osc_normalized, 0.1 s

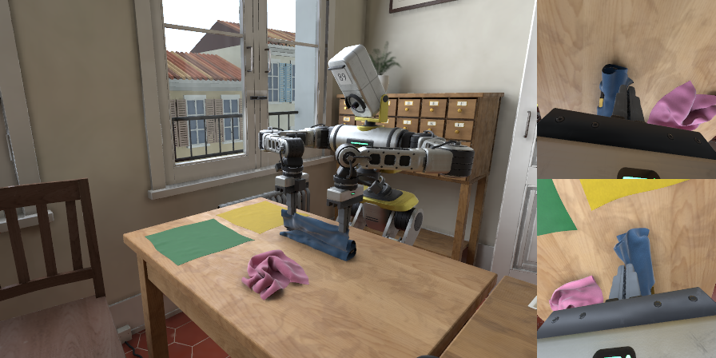R 488 -13 842, 1 0 -100, -100 3 -1, 2. L 495 193 842, 1 0 -100, 100 -2 1, 2. Base. Camera 1269 690 1210, -67 -70 -24, -72 69 -1

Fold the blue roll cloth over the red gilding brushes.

[-0.067, 0.003, 0.047, 0.000, 0.000, 0.000, 1.00, -0.068, 0.002, 0.049, 0.001, 0.004, 0.000, 0.95, 0.000, 0.000, 0.000]
